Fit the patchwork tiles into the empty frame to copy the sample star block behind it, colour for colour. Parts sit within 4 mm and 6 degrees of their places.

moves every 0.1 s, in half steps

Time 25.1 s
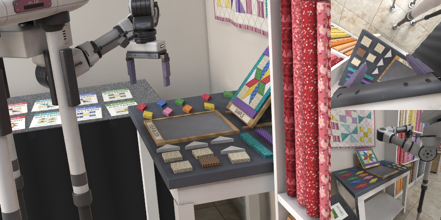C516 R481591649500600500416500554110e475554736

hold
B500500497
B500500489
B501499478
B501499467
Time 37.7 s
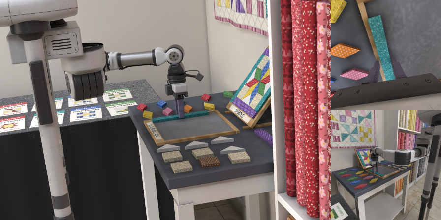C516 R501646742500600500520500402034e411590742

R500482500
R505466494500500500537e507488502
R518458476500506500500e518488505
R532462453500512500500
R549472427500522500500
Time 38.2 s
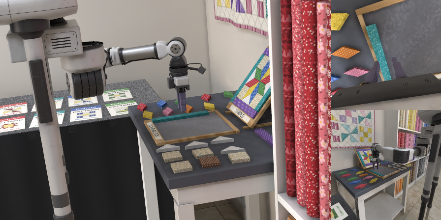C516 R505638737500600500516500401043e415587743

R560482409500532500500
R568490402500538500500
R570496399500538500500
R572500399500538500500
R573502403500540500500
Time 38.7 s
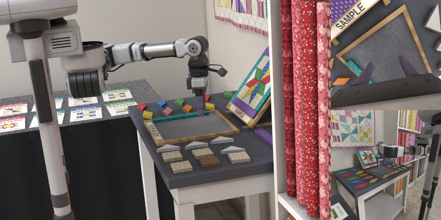C516 R523635711500600501483501401071e440584745

R576500406500540500500e614504482
R578500405500538500500
R583500408498538499500
R587500413499540498500
R590500418500540500500
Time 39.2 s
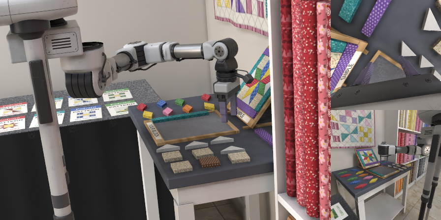C516 R544635686500600500448501414071e471583737

R596500423500540500500
R602500431499538498500
R607500440499538498500
R614500455499540498500
R620502470499540498500
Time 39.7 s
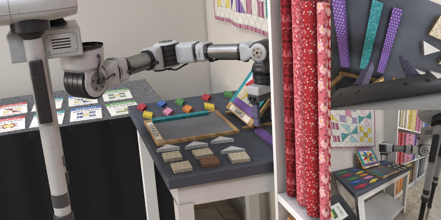C516 R572635669500600500421500439071e497582718

R620510489499538498500
R617518506501538498500
R598524518501534498500
R574524524499528498500
R544520522499520498500
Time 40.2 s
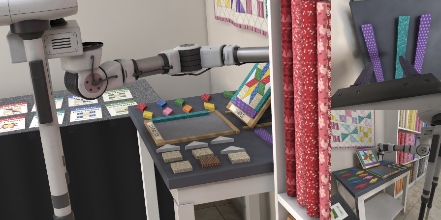C516 R599640669500600500406500467071e513583695

R521512514501510498500
R507506508501504498500
hold
hold
R501500502
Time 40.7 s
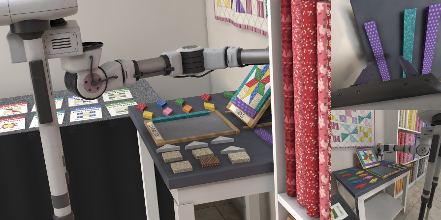C516 R602642671501600500404501472071e514584693

hold
hold
R499514502
R499526502
R499528502
R501520502
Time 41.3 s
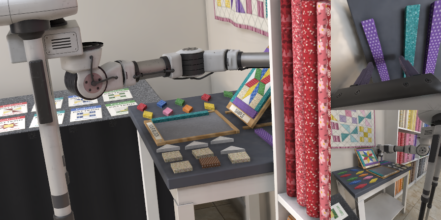C516 R602646671501600500404501472071e514586694

hold
R500502500
R500500500500498500460
R500500500501498502460
R500500500501500502460
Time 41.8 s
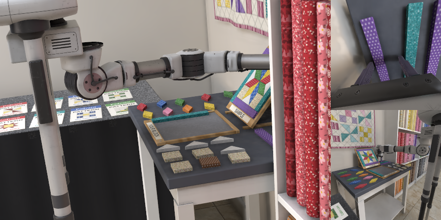C516 R602647671500600500404500471062e514587693

R500500500500500500461
hold
hold
hold
hold
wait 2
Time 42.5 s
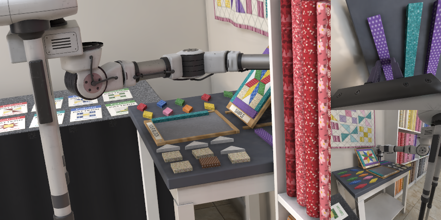C516 R602647671500600500404500471027e514587693

R499476498
R494454494
R475442480500502500500
R452446465
R422460449e467488556
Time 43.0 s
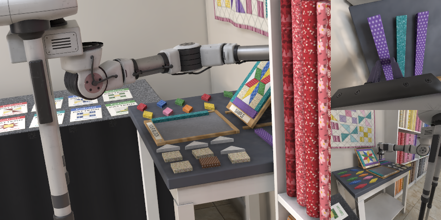C516 R597636667501600501404501472027e512581698

R397474443498502501500e461498564
R381488459e453506571
R376496483499504502500e443500574
R381500521e430504580
R390502556
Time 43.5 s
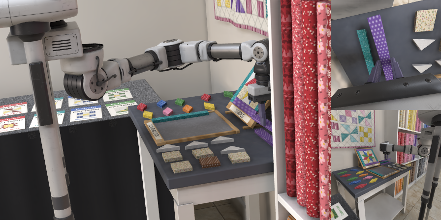C516 R567633660501600500403501475027e497582718

R407500587499502502500
R425502604501504502500
R441500614501504502500
R448502618
R455502620500502500500
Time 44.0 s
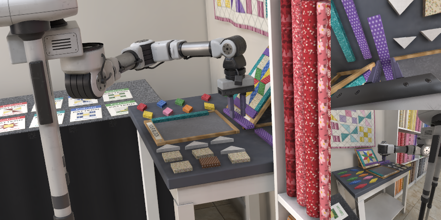C516 R547633688501600500403501477027e472582736

R460504623500504500500e414510534
R464510622e421516528
R466518617500502500500
R473524598
R481526575501502502500
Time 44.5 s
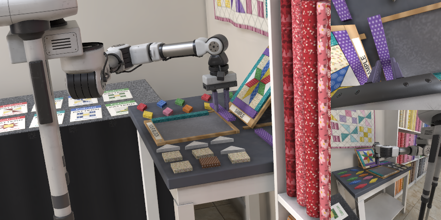C516 R538637718501600499402501479027e451586743

R489518545502502501500
R496510522502502499500
R498504507
hold
hold
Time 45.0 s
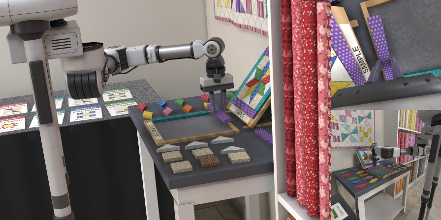C516 R536639725501600500402501481027e448587744

hold
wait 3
R500510500
R500520500
R500522500
R500520500
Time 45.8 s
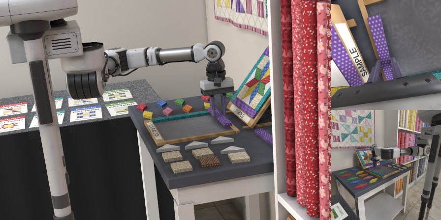C516 R536643725500600500402500481027e448588744

R500516500
R501512502
R501508504
R501504504
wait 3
R502502501500500500510
R502502501500500500508
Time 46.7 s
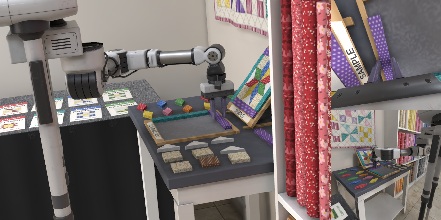C516 R536645725500600500402500480027e448590744

hold
hold
hold
hold
hold
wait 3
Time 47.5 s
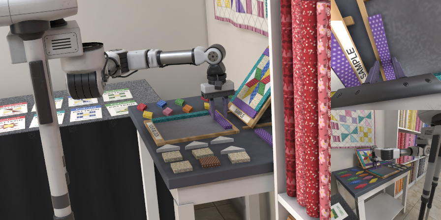C516 R536646725500600500402500480035e448590744

R500484500
R500466494500500500507
R500460473
R501462448
R509472420
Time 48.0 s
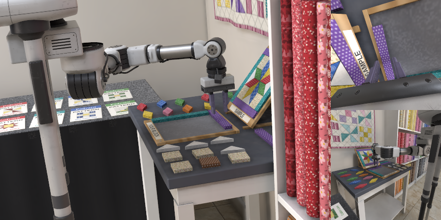C516 R536638719500600500402501480035e450586743

R520482402e551494489
R533492394e569502481
R541498394
R548500396
R553500400500498500500
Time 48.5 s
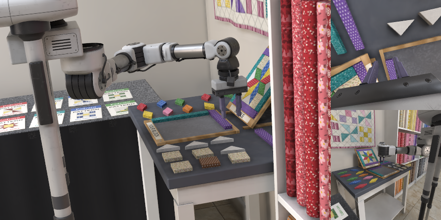C516 R546636692500600501402500480042e469585738

R558502403
R563504406
R568510413
R570516420
R565522439
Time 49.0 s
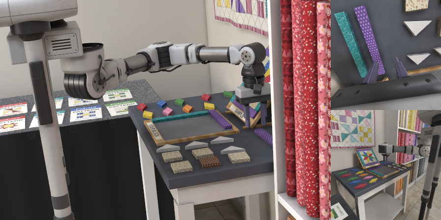C516 R563638668500600501402500480042e492584723

R554522458
R536518481
R519510494
R506504500
hold
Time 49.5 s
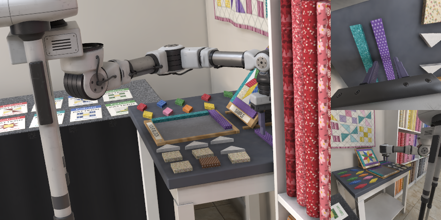C516 R572642662500600501402500480042e499586716

hold
hold
hold
R500514500500498500500
R500526500
R498528501
